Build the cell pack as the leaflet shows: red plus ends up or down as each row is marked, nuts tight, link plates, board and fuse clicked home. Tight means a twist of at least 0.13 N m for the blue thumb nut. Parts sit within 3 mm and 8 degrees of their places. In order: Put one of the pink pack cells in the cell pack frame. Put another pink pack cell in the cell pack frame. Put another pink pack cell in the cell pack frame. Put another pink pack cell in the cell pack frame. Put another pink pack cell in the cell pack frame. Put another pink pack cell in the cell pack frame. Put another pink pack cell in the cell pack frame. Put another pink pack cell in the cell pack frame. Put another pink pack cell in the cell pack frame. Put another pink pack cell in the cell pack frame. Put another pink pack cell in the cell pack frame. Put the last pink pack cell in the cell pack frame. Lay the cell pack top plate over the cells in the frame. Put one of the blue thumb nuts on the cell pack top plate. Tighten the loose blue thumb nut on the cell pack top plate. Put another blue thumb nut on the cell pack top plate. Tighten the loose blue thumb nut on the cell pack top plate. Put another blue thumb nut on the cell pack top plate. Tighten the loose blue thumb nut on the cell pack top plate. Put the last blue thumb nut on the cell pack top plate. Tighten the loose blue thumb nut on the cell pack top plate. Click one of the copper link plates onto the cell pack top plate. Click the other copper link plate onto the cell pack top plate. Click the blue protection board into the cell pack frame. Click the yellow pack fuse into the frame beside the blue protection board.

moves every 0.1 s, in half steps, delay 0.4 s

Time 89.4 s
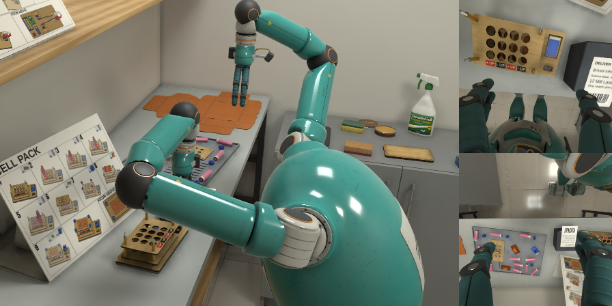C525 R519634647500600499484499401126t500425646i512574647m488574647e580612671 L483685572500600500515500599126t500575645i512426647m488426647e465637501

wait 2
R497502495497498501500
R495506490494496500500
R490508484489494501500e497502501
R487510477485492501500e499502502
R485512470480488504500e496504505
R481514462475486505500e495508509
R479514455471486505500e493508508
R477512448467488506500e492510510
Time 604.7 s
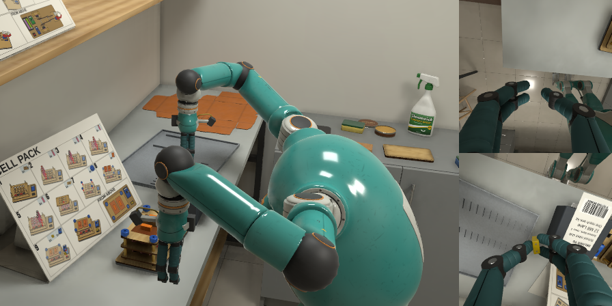C525 R480684635502600499520499402004t500489645i512510646m488511646e518637698 L484675483500600500514500599017t500518645i512483646m488483647e543637441

R498510382494442498500
R498534403494442498500e454520416
R496558429496446499500
R495570458496458499500
R496570480496472499500
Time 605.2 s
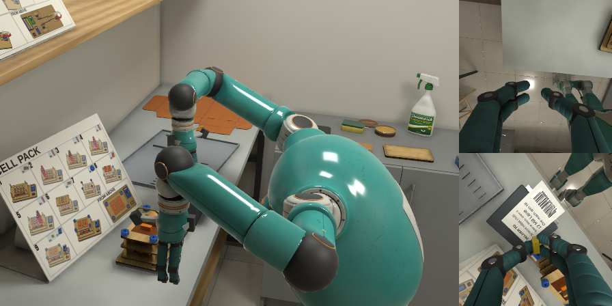C525 R480684600505600498568496427004t500489645i512510646m488511646e495636673 L484675483500600500514500599017t500518645i512483646m488483647e543637441

R497556495497486501500
R500540500
R500526500
R500514500
R500506500
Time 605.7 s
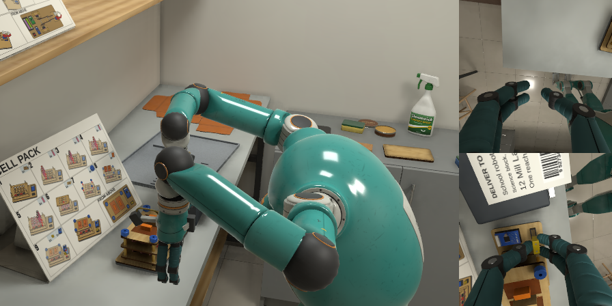C525 R479699583508600498593492463004t500489645i512510646m488511646e486646658 L484675483500600500514500599017t500518645i512483646m488483647e543636441

R500502500
hold
Rt500514494m500487494
hold
hold
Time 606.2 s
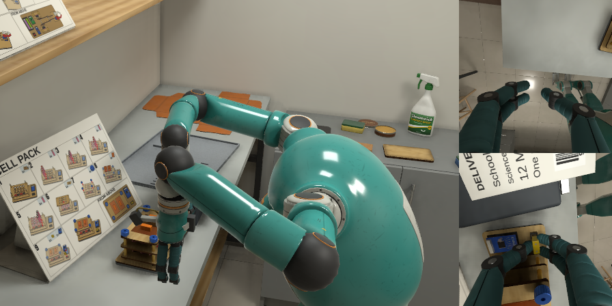C525 R479706583507600497593492465004t500489645i512510646m488511646e485649658 L484675483500600500514500599017t500518645i512483646m488483647e543636441

R500502500
R500504500498500499500
R500506500496500499500
R500508500496500499500
R500510500
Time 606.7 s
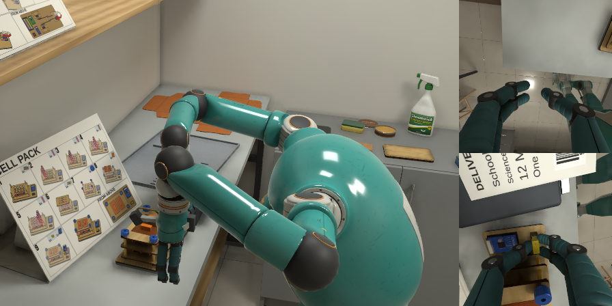C525 R479706583507600497593493465004t500489645i512510646m488510646e485650658 L484675483500600500514500599017t500518645i512483646m488483647e543636441

R500508500
R500506500
R500504500
hold
hold
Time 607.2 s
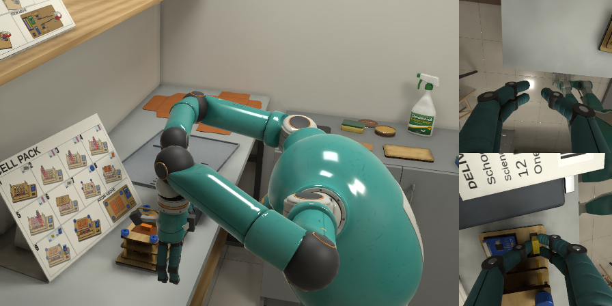C525 R479708583508600495593491465004t500489645i512510646m488510646e485651659 L484675483500600500514500599017t500518645i512483646m488483647e543636441

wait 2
R500498500
R500498500500502500500
hold
R499500497
R499502497
R500506500500502500500
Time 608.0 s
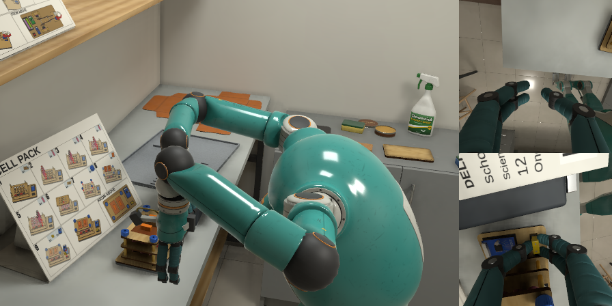C525 R480708583508600495593491465004t500489645i512510646m488510646e485652659 L484675483500600500514500599017t500518645i512483646m488483647e543636441

R500508500
R500508500
R500508500
hold
hold
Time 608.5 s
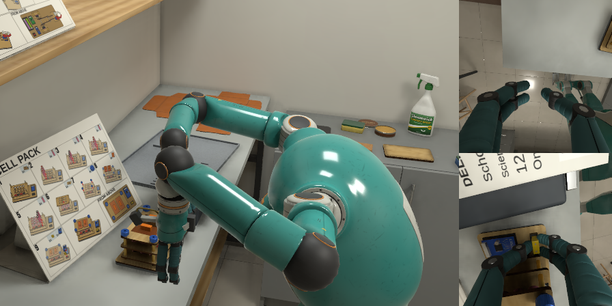C525 R479709582508600495593491463004t500489645i512510646m488510646e485652659 L484675483500600500514500599017t500518645i512483646m488483647e543636441

hold
R500508500t500519491i500486494m500485493
R500512500i500485493m500484493
R500516500t500519490
R502520501
R502522501
R500522500t500520490
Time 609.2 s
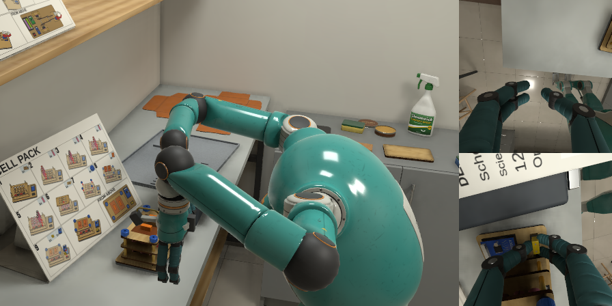C525 R479709582507600495593491463004t500489645i512510646m488510646e485652659 L484675483500600500514500599017t500518645i512483646m488483647e543636441

R500522500
hold
R502516501e499502502
R502508501e500496500
R502504501
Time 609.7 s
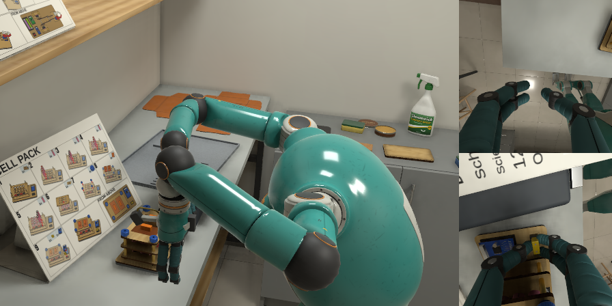C525 R479710582507600494593491463003t500489645i512509646m488510645e485653659 L484675483500600500514500599017t500518645i512483646m488483647e543636441

R500502500
R502500501
hold
hold
R502498501
R500494500
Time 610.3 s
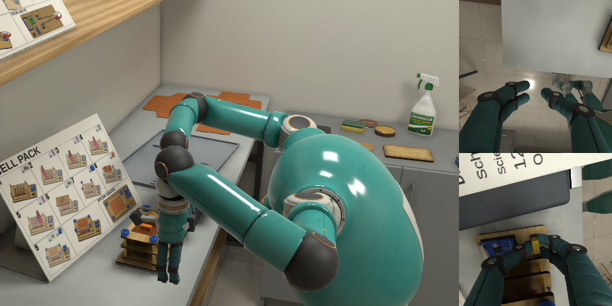C525 R479710582507600495593491463004t500489645i512509646m488510646e485652659 L484675483500600500514500599017t500518645i512483646m488483647e543637441

R500490500
R502484501
R502484501
R500492500
hold
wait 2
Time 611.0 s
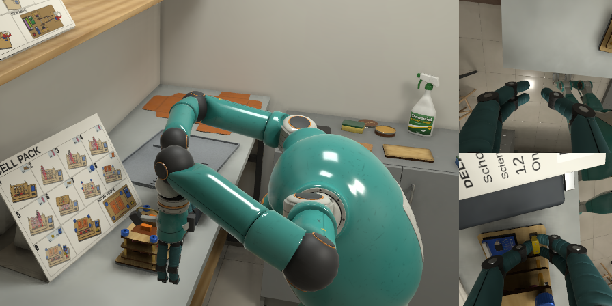C525 R480708582508600495593491463004t500489645i512510646m488510646e485651659 L484675483500600500514500599017t500518645i512483646m488483647e543637441

R498502499501500498500
R498504499503502499500
R498508499504504499500
R498508499
R498508499503502499500
R498506499
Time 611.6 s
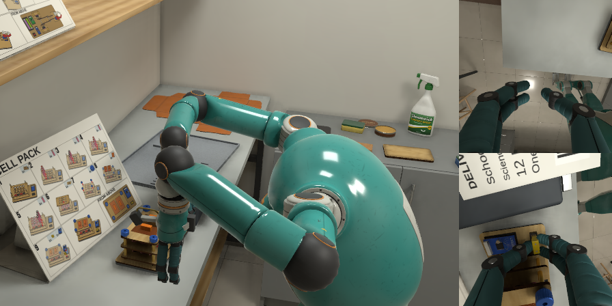C525 R479707582508600495593491463004t500489645i512510646m488510646e485651659 L484675483500600500514500599017t500518645i512483646m488483647e543637441

R498504499500500500500
R500502500t500515492m500490495
Rt500517491i500483492m500489494
hold
hold
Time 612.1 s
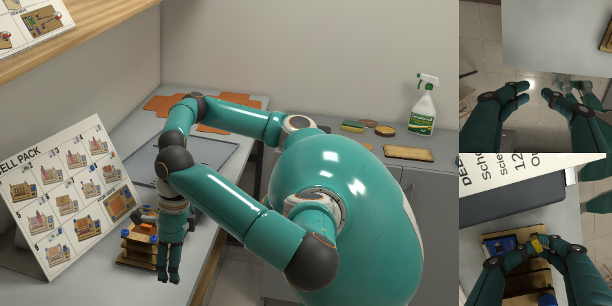C525 R479709582509600498592491461000t500492644i512510646m488507645e485651657 L484675483500600500514500599017t500518645i512483646m488483647e543637441

R500500500
R500498500500502500500
R500496500500512500500t500514493i500485494m500491496
R498496499500522500500t500511495i500488495m500494498
R497498501498528499500
